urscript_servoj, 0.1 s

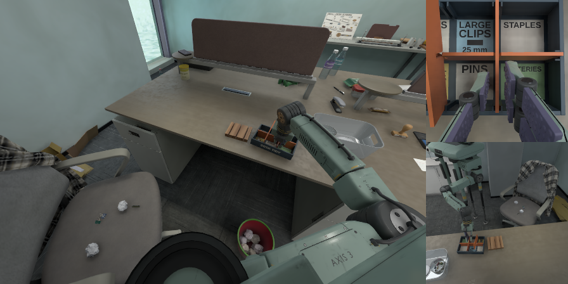R joints 102 88 -88 96 70 -76 -130, 599 -514 805, 24 -33 -91, -81 -59 0, 18. Torso joints 604. Base. Camera 231 -29 1335, 65 -25 -72, -36 -93 0
servoj([1.7783, 1.5433, -1.5302, 1.6742, 1.2293, -1.3341, -2.2773])
rq_move(217)
set_torso([0.604])
set_base([0.000, 0.000, 0.0000])

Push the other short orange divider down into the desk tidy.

servoj([1.7762, 1.5702, -1.4944, 1.6713, 1.2613, -1.3653, -2.2874])
set_base([0.000, 0.000, 0.0001])
